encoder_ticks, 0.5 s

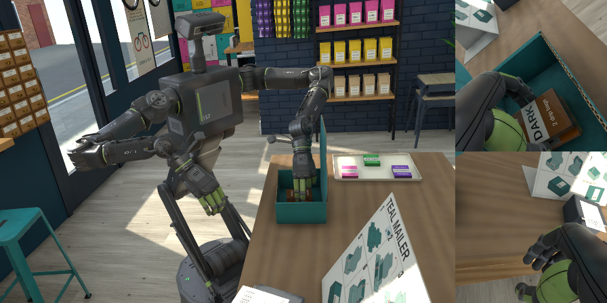R joints 46 75 -44 119 70 -61 40, 455 -291 957, -3 21 -98, 99 10 -1, 26, tips 15 27 125, 21 67 126, 4 67 126, -12 67 121, -27 70 109. L joints 91 30 -111 100 63 -38 38, 498 27 868, 0 1 -100, -69 72 1, 54, tips 15 -13 124, 24 -81 125, 7 -81 125, -10 -42 56, -22 -42 51. Torso joints 412. Base. Camera 1247 -779 1523, -75 53 -40, 61 78 -12
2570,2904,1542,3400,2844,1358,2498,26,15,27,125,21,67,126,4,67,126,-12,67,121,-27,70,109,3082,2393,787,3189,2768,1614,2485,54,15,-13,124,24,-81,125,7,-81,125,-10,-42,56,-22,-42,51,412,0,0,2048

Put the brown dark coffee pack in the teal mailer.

2569,2904,1542,3400,2844,1358,2498,25,15,27,125,21,67,126,4,67,126,-12,68,121,-27,70,109,3077,2396,787,3188,2760,1617,2486,39,16,-21,124,23,-77,124,6,-78,124,-10,-42,56,-22,-42,51,412,0,0,2048
